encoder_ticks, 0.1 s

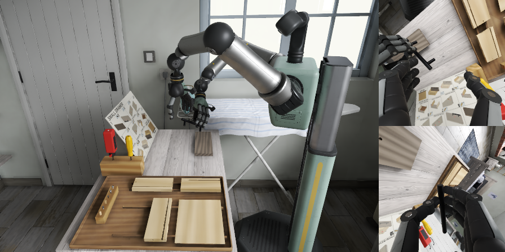R joints 111 26 -126 107 -7 28 43, 465 93 180, -20 75 -62, -72 31 61, 6, tips 0 -13 144, 23 11 146, 0 11 146, -23 11 146. L joints 139 30 -130 103 -67 39 48, 525 195 278, -2 -5 -100, 31 95 -5, 93, tips 0 56 145, 23 -55 147, 0 -55 148, -23 -55 147. Torso joints 693. Base. Camera 76 1222 725, 33 -84 -42, -93 -36 -2
3316,2342,610,3263,1964,2367,2539,6,0,-13,144,23,11,146,0,11,146,-23,11,146,3630,2393,570,3217,1282,2495,2595,93,0,56,145,23,-55,147,0,-55,148,-23,-55,147,693,0,0,2048

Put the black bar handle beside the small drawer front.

3347,2331,604,3267,1899,2372,2459,0,0,7,134,23,-1,141,0,-1,141,-23,-1,141,3602,2384,588,3214,1278,2472,2506,114,0,68,145,23,-66,146,0,-66,147,-23,-66,146,692,0,0,2048
